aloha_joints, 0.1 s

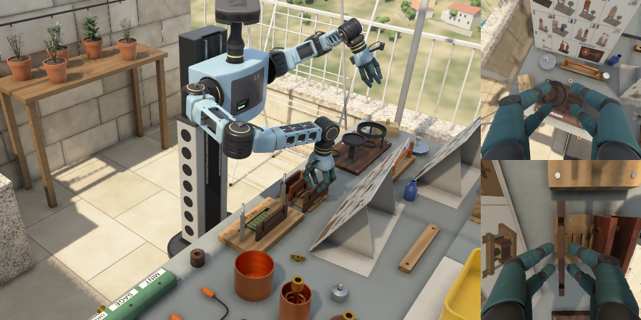R joints 86 25 -91 90 -94 87 66, 483 -59 80, 0 0 -100, -100 1 0, 18, tips 19 -17 131, 19 18 131, -19 17 131, -19 -17 131. L joints 112 85 -78 124 -99 100 -39, 440 388 322, 51 21 -83, 31 -95 -5, 28, tips 19 22 131, 19 -22 131, -19 -22 131, -19 22 131. Torso joints 607. Base. Camera 1090 -1294 1008, -52 67 -53, 78 62 3
[1.958, 1.488, -1.356, 2.157, -1.722, 1.748, -0.686, 0.25, 0.019, 0.022, 0.131, 0.019, -0.022, 0.131, -0.019, -0.022, 0.131, -0.019, 0.022, 0.131, 1.498, 0.435, -1.582, 1.578, -1.635, 1.525, 1.152, 0.16, 0.019, -0.017, 0.131, 0.019, 0.018, 0.131, -0.019, 0.017, 0.131, -0.019, -0.017, 0.131, 0.607, 0.000, 0.000, 0.000]

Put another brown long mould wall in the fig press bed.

[1.959, 1.489, -1.356, 2.157, -1.722, 1.747, -0.686, 0.25, 0.019, 0.023, 0.131, 0.019, -0.022, 0.131, -0.019, -0.022, 0.131, -0.019, 0.022, 0.131, 1.488, 0.437, -1.589, 1.582, -1.646, 1.512, 1.156, 0.16, 0.019, -0.017, 0.131, 0.019, 0.018, 0.131, -0.019, 0.017, 0.131, -0.019, -0.017, 0.131, 0.607, 0.000, 0.000, 0.000]
